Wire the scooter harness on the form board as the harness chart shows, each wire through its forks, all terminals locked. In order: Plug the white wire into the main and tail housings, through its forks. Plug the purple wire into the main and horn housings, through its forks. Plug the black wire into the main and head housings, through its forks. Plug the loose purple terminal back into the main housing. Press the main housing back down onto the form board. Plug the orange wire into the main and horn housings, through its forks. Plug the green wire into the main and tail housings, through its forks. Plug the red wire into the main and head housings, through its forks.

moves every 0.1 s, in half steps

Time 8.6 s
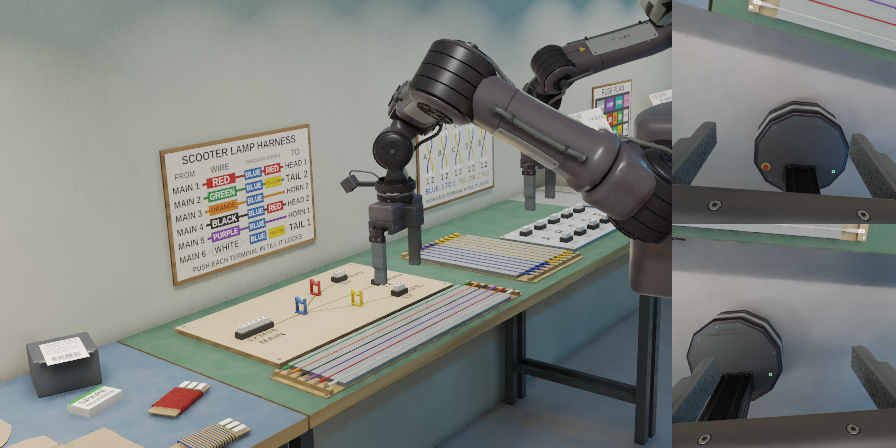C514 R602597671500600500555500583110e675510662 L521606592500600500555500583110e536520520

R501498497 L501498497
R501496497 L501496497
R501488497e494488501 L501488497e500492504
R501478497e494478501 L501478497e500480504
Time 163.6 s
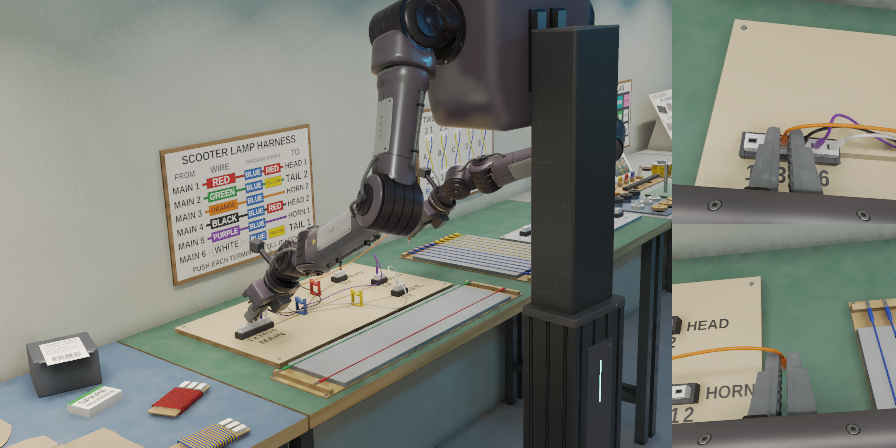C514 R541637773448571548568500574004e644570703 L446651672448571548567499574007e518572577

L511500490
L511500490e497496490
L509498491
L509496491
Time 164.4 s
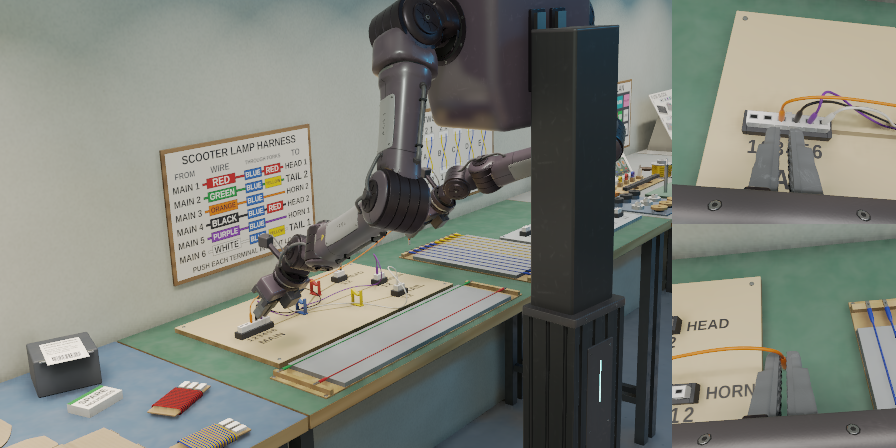C514 R541637773448571548568500574004e644570703 L452647668450573546568499574007e520569571

R502500499 L541454538480500478500
R503502501 L539462556477500476493
R504508504 L539474574477500476500
R505512506 L542488584479500477500
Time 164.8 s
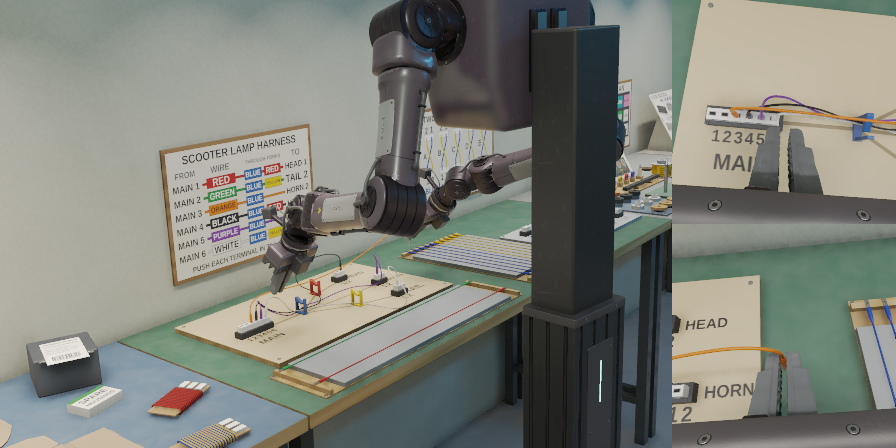C514 R541638773448571548568500574004e644570703 L459639678462585535567500574007e519574581

R507514505 L539502583481502480500
R505516502 L535516574485502483500
R500512496 L521532543493500490500
R495508489 L509544513498500496500
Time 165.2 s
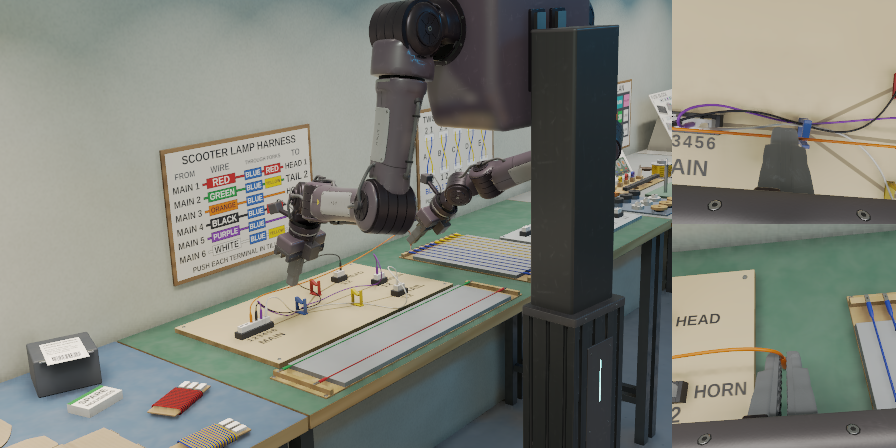C514 R542642774448571548568500574004e643571703 L468643695475594523568500574000e516578599

R491504487 L502548499
R488504486 L501546497
R489504487 L504540494500500500500
R492504488 L505530493
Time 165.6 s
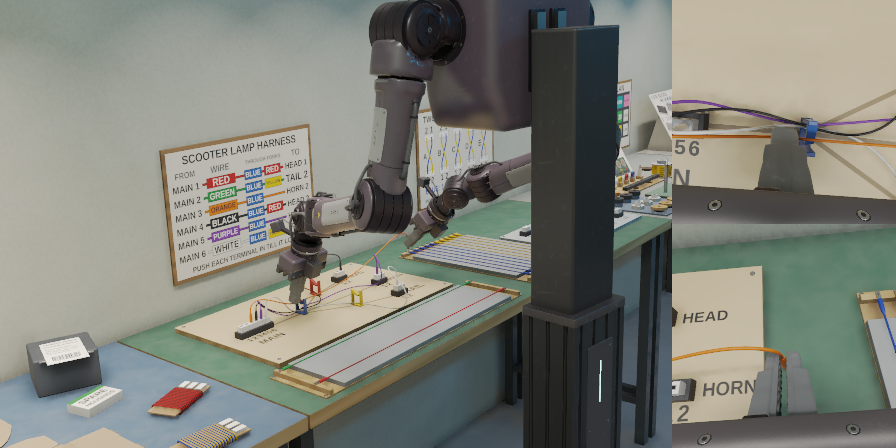C514 R540643772448571548568500574004e641572702 L468653695475594523568500574000e515578601

R492502488 L509518491
R492500488 L511512490
R491498487 L507512492
R490496485 L501516497
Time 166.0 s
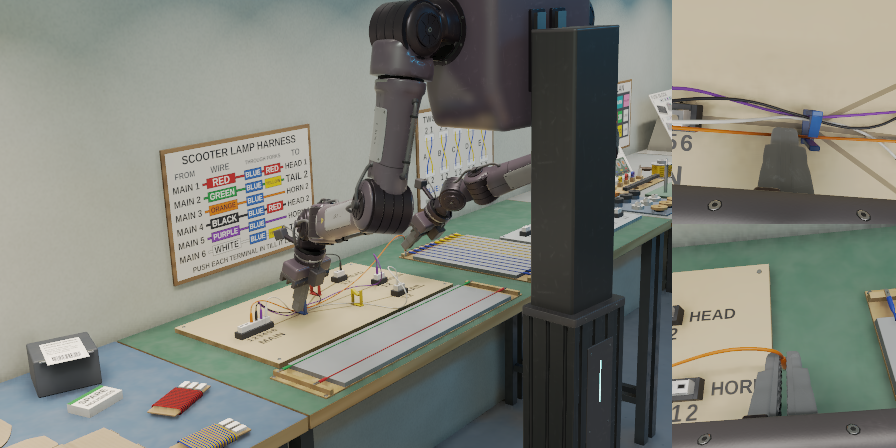C514 R538644769448571548568500574004e640572701 L470657694475594523568500574000e516578601

R498490487499500498500 L496512504
R508486489 L489506510
R522482487496500497500 L486502512
R529484477496500496500 L487500511
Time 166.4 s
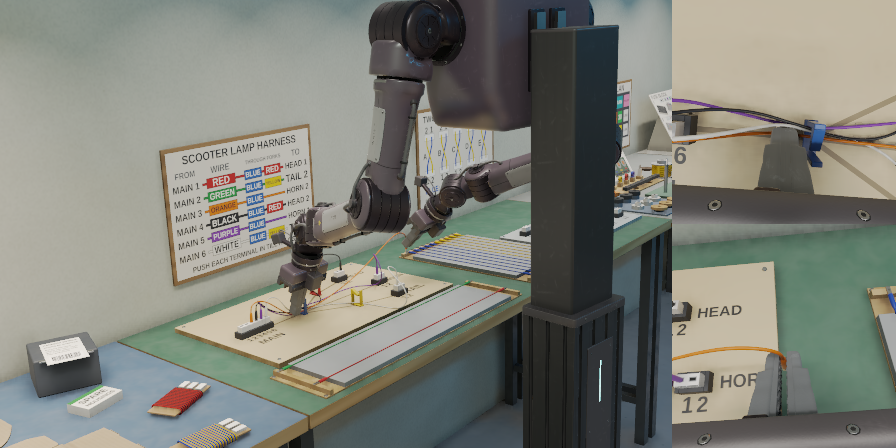C514 R539641767449572547568500574004e643571700 L468659696475594523568500574000e515578604

R531498454494500492500 L492496506
R523516433492500493500 L496494502
R498532438496500496500 L499496498
R469536460 L501494497
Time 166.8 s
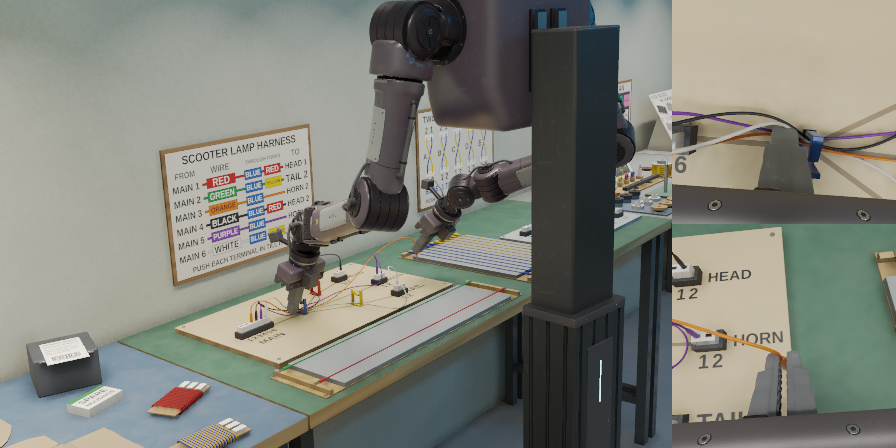C514 R543644755452576544568500574004e646571696 L466658697475594523568500574000e514578605

R446508500504500503500 L503474496
R437476527506500508500 L504450494
R436462520505500511500 L503438492498506501500
R438466497502500513500 L501442488496514504515
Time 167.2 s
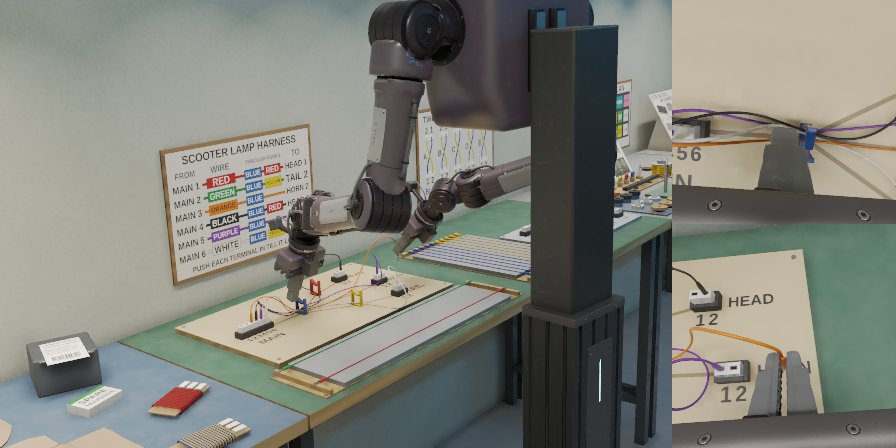C514 R530642758449573546568501574004e637574697 L467649696475594523569500572000e515578602

R449478469496502511500 L497456486494524505500
R463492453494500510500e484506490 L493468486493530508500
R479508461496500506500 L491478487491532509500
R489520479497500504500 L490484489490534507500
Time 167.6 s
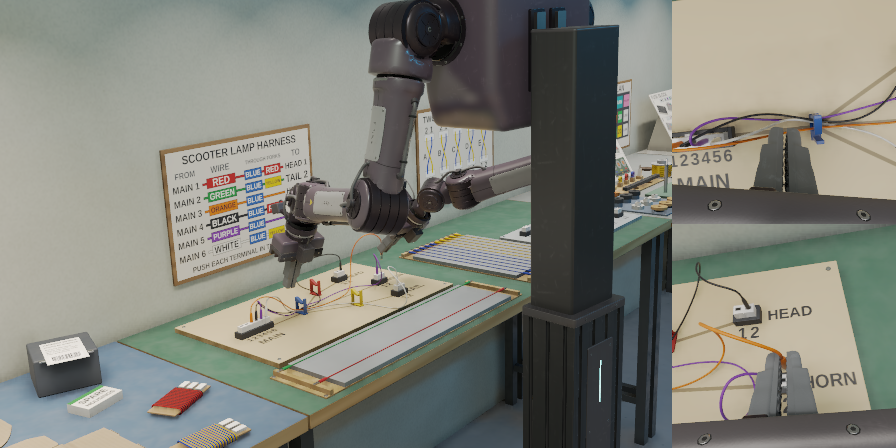C514 R521641751444570544568508573004e633576695 L466642693475594523582508556009e513577598

R497524490 L489488492492534506500
R501520497 L490488489493532508500
L492488488491532509500
L492490488491532509500
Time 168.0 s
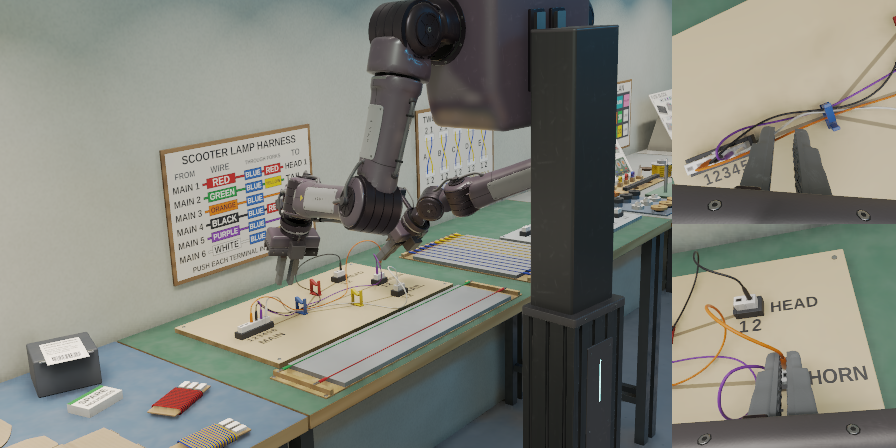C514 R521645750444570543568509573004e631576694 L463639691475594523593517533015e510576596

L490490489491532509500e475492495
R502500499 L490490489491534509500e476492496
R502500499 L490488489492534506500e479492497
L490488489492532506500e481492498
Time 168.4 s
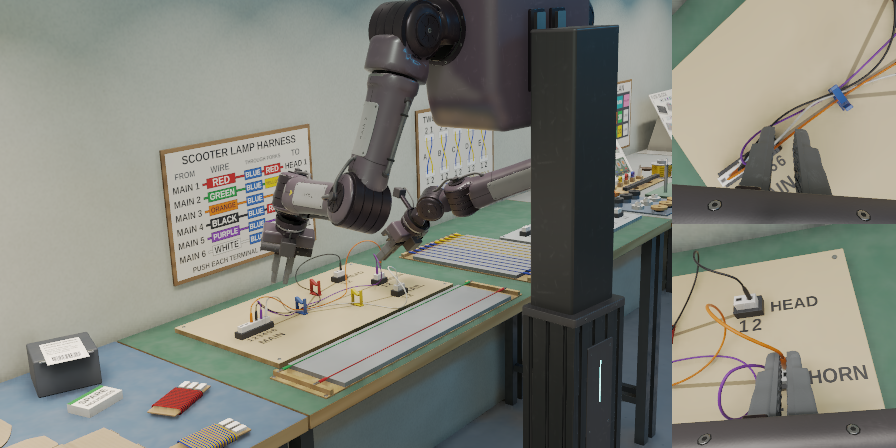C514 R521645750444570543568509573004e631576694 L461637689475594523597524506015e505574594

L491490491492526506500
L494494492494520505500
L498496496497512504500
L502496499
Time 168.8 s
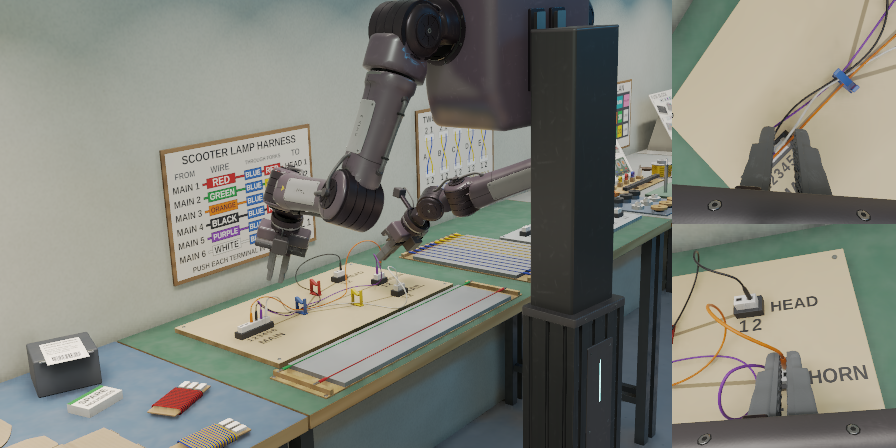C514 R521645750444570543568509573004e631576694 L459636688475594523596528490015e502573593

hold
hold
hold
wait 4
R502506499498500501500
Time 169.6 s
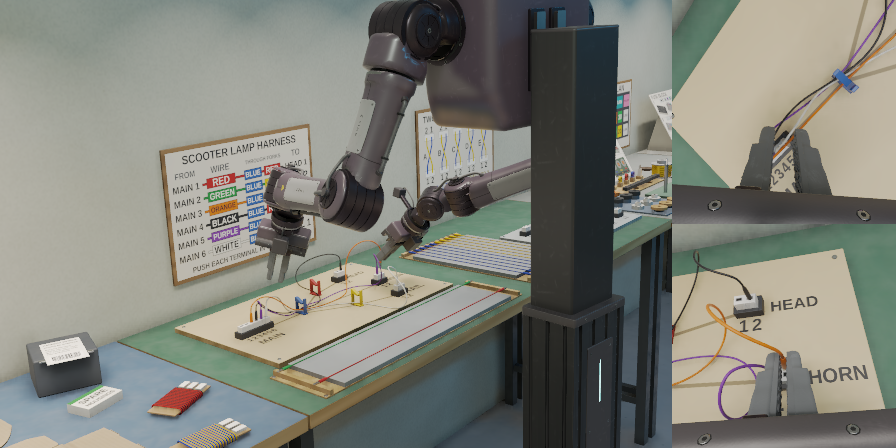C514 R521645750444570543568509573004e631576694 L459636688475594523596528490015e502573593

R502514499497500504500
R502514499497500504500
R502510499497500504500
R502508499
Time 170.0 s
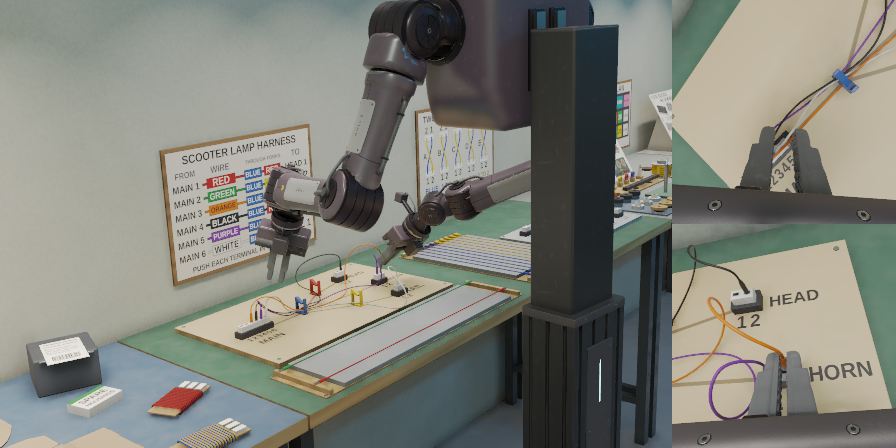C514 R521648750442570542567512573004e631576694 L459636688475594523596528490015e502573593

R502508499502500499500
R501514497505500493500
R500518496512500488500 L500498500
R502522495512500488500
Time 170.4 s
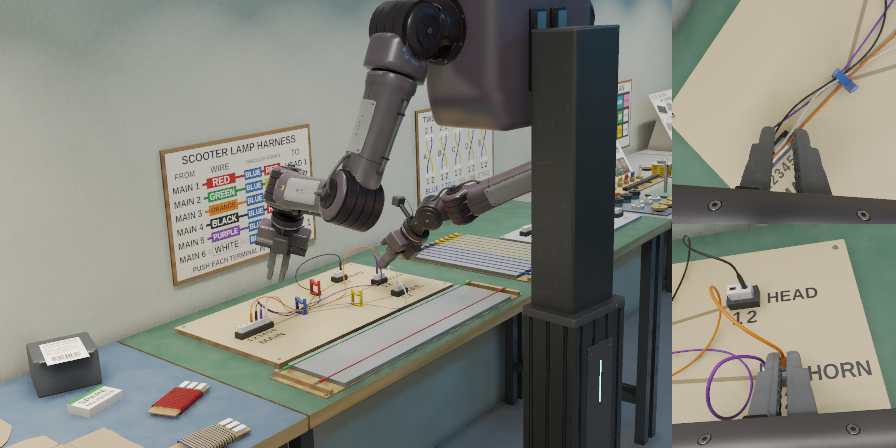C514 R520650749446570547568504573004e629577694 L459636688475594523596528490015e502573593

R504526496509500491500
R506528495
R505522497 L501500502
R502504499
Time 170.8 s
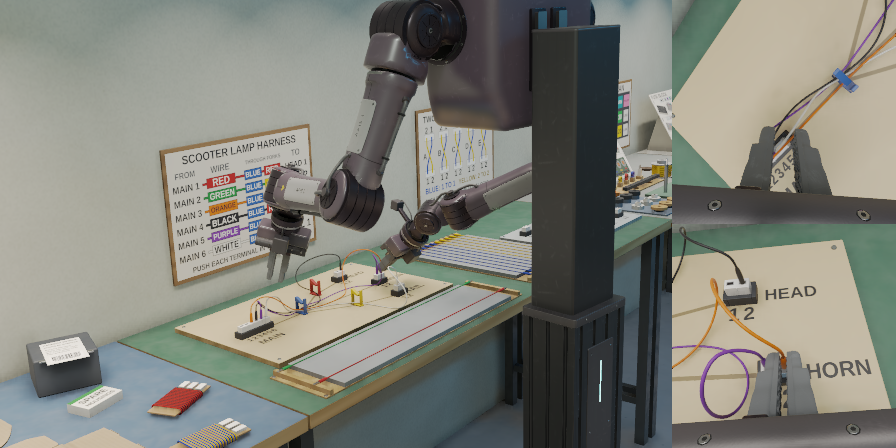C514 R521652749447569549568500573004e627577694 L459636688475594523596528490015e502573594

R500496500495500498500
R500494500
hold
hold
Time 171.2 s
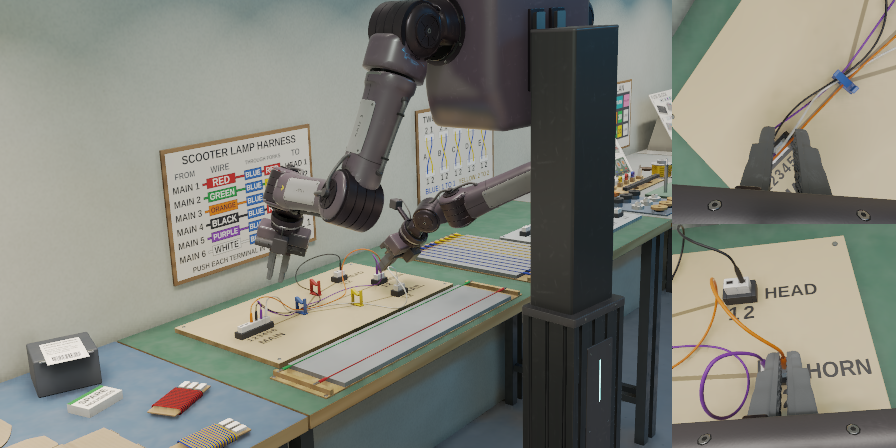C514 R520652749448571547568501573004e627577694 L459636688475594523596528490015e502573593

R500496500503500501500
R500500500504500498510
R500500500502500499504
R503500501
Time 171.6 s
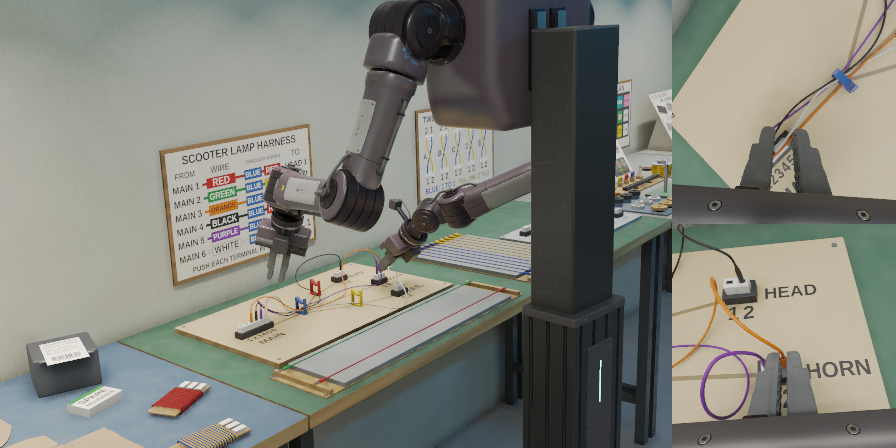C514 R520652749448571548568500573004e627577694 L459636688475594523596528490015e502573593

hold
hold
R502500499
hold
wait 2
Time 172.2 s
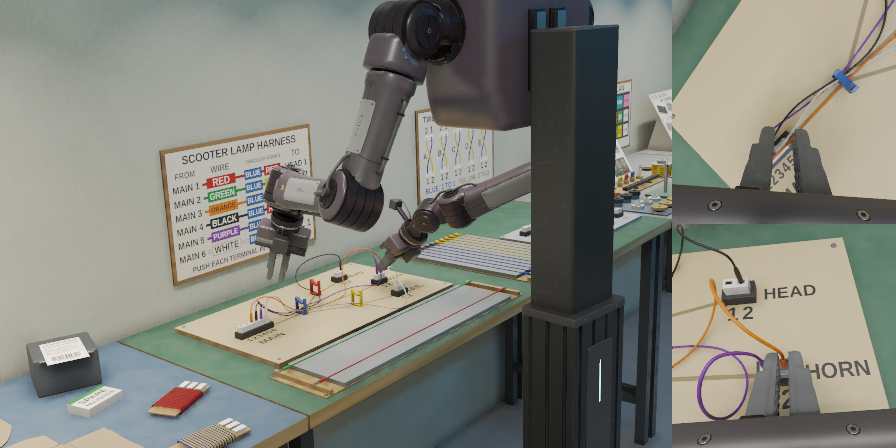C514 R520652749448571548568500573007e627577694 L459636688475594523596528490015e502573593

R505500497 L503498487497504508500
R508500494 L505498475493508517500
R511500490 L506498463489512523500
R511498490 L507496456489516528500
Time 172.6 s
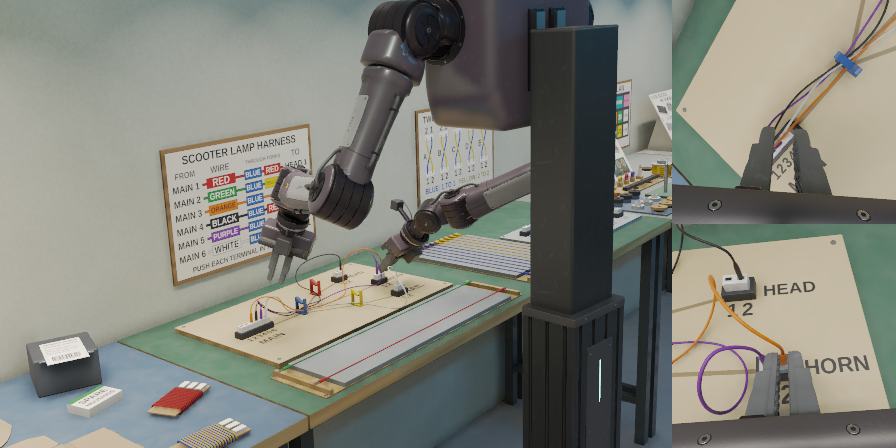C514 R522652748448571548568500573007e628577693 L459635683466592520591537483015e497569587

R510498493 L508496454488518530500
R512498492 L509498455488518530500
R514488488 L509500455488516530500
R521476483502498499500 L508500454486516529500
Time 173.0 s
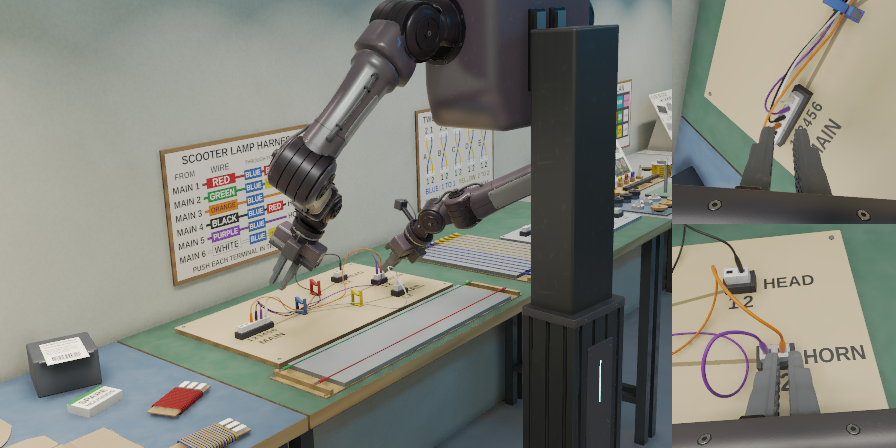C514 R524651746448571548568500573007e631577692 L461635673448584518577555468015e481555580

R529472481504496489500 L509500451485516528500e451458518
R534470483507494479500 L512502447484514526500e464472527
R536472487508490471500 L513506440480514523500e466478539
R535478489509490469500 L512510434475512521500
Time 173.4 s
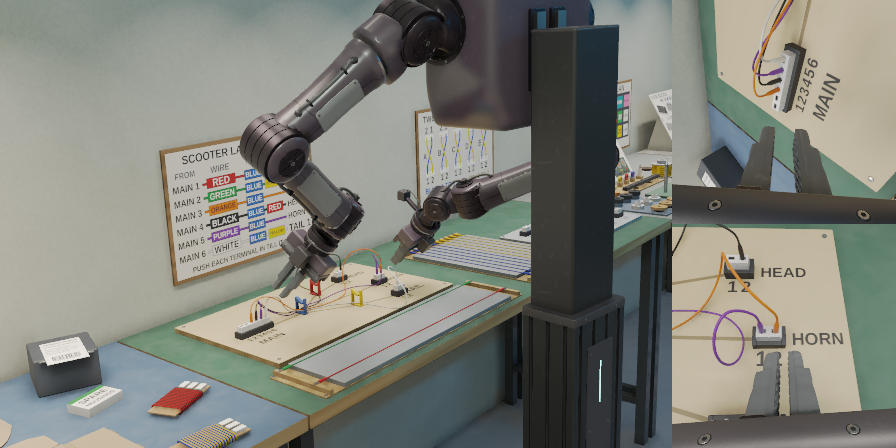C514 R531644743456575549563487576007e637575693 L462635662435574515561563452015e471547585

R530482494511490468500 L510516430470508515500
R530484496510490466508 L511520428464504509500
R530484494510490466500 L514524430462500501500
R530484494510488466500 L515526437463494494500
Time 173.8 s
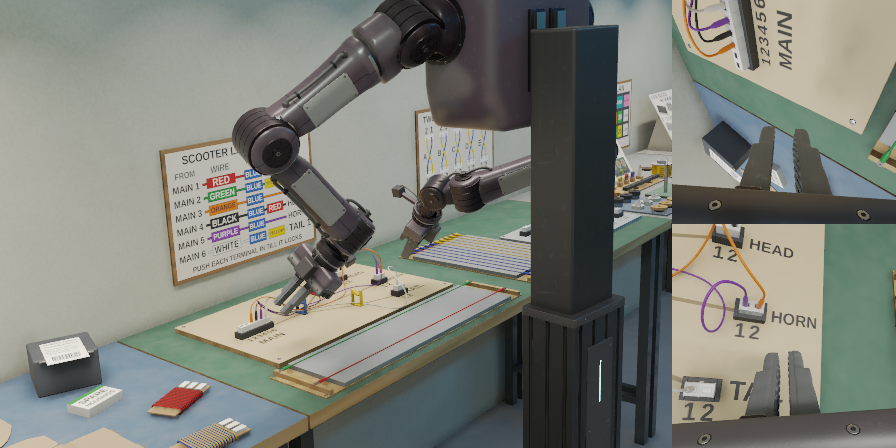C514 R537641741472581552551467579007e637573700 L464640647430571499554553434015e469546590

R531488496510488466500 L513526440466490490500
R530488496510488466500 L509524446469490487500
R530490496508488467500 L509524451468488485500
R527494496506486468500 L507526452468486485500
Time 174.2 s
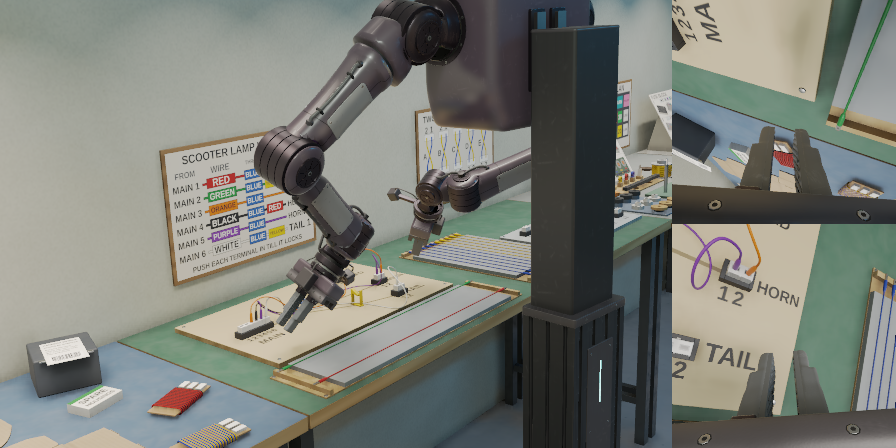C514 R543638740488582556532450581015e633571711 L466646635438575475563529428015e480553579

R530498496504486467500 L508524454469486487500
R530498496504486467500 L507524452469488487500
R530500496502484468500 L506520459474490488500
R530502496499484467500 L508516467479492490500
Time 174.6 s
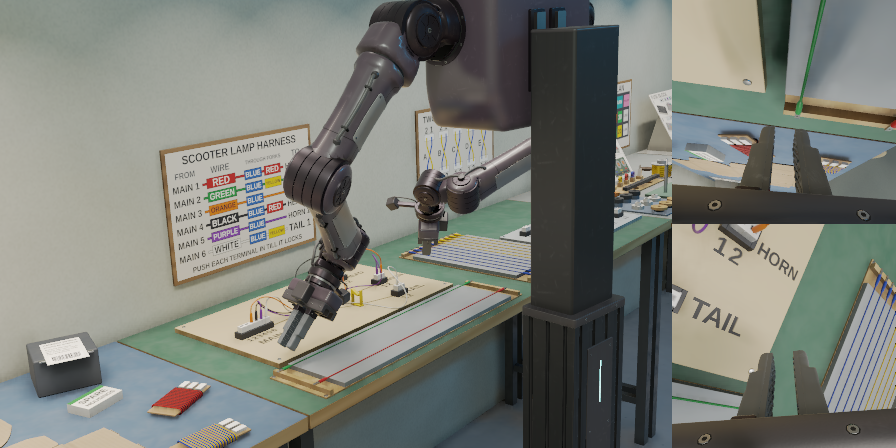C514 R550638740501582557509443582015e628566720 L467651625449572453572506431015e490561577

R528506493499484467500 L506508481488494495500
R526506494497482468500
R527508496496482469500 L500498500500500500500
R527512496494482470500
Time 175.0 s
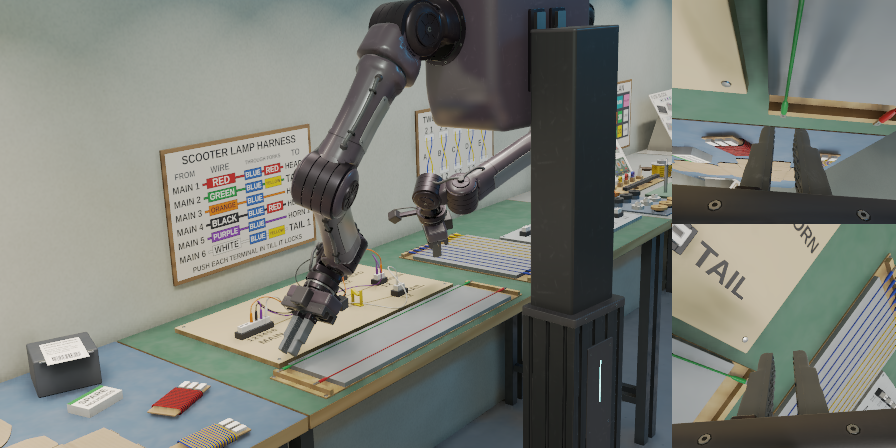C514 R555640739514581557484445582015e626565723 L468652622452571448574500432015e492562578

R526514494492482470500
R526514494491482469500
R527516496491482469500
R527518496490482471500 L502500499
